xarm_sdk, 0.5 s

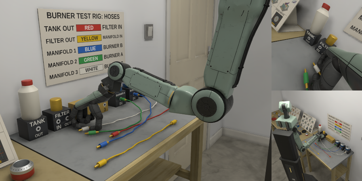R 572 -189 -2, 6 14 -99, 96 -28 2, 20, tips 22 29 129, 23 84 130, 8 53 89, -13 48 80. Base. Camera 304 675 383, 8 -96 -25, -100 -8 -2
arm.set_servo_cartesian([571.6, -188.9, -1.9, 179.0, -8.9, 74.0])
arm.set_gripper_position(150)
arm.move_thumb(21.7, 29.2, 128.8)
arm.move_index(22.9, 84.5, 130.2)
arm.move_middle(8.1, 52.8, 89.1)
arm.move_ring(-13.4, 48.2, 79.6)
base.move(0.0, 0.0, 0.0)

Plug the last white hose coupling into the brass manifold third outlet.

arm.set_servo_cartesian([571.8, -189.0, -2.1, 179.0, -8.9, 73.5])
arm.set_gripper_position(103)
arm.move_thumb(22.5, 33.4, 128.7)
arm.move_index(23.4, 78.2, 130.2)
arm.move_middle(8.2, 52.8, 89.2)
arm.move_ring(-13.4, 48.5, 79.5)
